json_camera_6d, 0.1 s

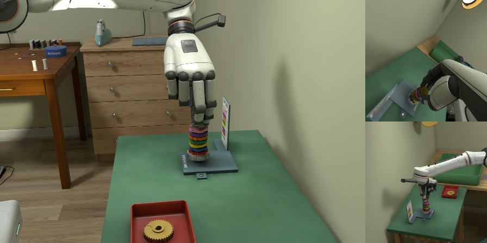R 39 -15 861, 2 92 39, 20 38 -90, 18, tips 17 46 176, 34 84 178, 8 86 178, -15 61 80, -31 60 72. Base. Camera 454, -1 -92 -39
{"arm": {"position": [0.039, -0.015, 0.861], "rotation": [0.979, -0.101, 0.178, 0.203, 0.377, -0.904], "gripper": 0.018, "thumb": [0.017, 0.046, 0.176], "index": [0.034, 0.084, 0.178], "middle": [0.008, 0.086, 0.178], "ring": [-0.015, 0.061, 0.080], "little": [-0.031, 0.060, 0.072]}, "base": [0.000, 0.000, 0.000]}

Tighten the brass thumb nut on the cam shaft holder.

{"arm": {"position": [0.037, -0.014, 0.861], "rotation": [0.990, -0.061, 0.129, 0.143, 0.385, -0.912], "gripper": 0.003, "thumb": [0.026, 0.068, 0.170], "index": [0.032, 0.076, 0.175], "middle": [0.008, 0.077, 0.174], "ring": [-0.015, 0.061, 0.079], "little": [-0.030, 0.059, 0.072]}, "base": [0.000, 0.000, 0.000]}
